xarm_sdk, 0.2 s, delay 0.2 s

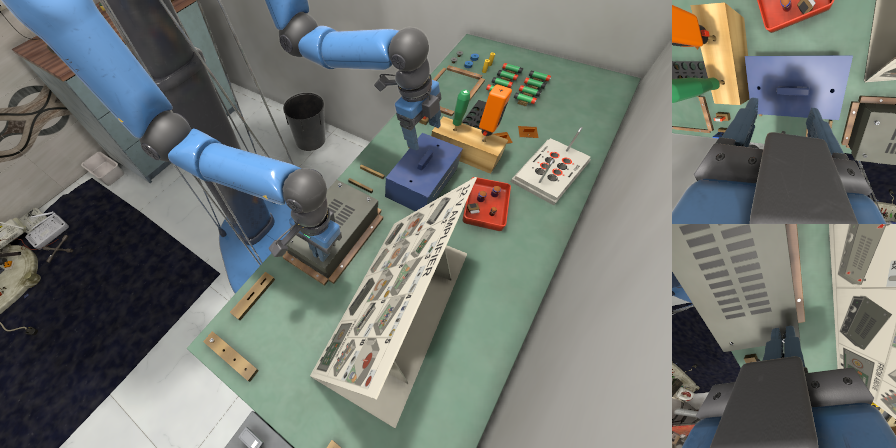R 481 -152 91, -1 0 -100, 100 1 -1, 8. L 523 217 172, 18 15 -97, -17 -97 -18, 71. Base. Camera 785 -396 780, -39 39 -83, 80 59 -9
right.set_servo_cartesian([480.8, -151.6, 91.3, -179.7, -0.1, 90.8])
right.set_gripper_position(70)
left.set_servo_cartesian([522.8, 217.4, 172.0, -169.2, -8.8, -11.4])
left.set_gripper_position(641)
base.move(0.0, 0.0, 0.0)

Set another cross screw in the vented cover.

right.set_servo_cartesian([480.8, -151.5, 86.7, -179.7, -0.1, 90.8])
right.set_gripper_position(4)
left.set_servo_cartesian([522.9, 217.3, 172.0, -169.2, -8.8, -11.4])
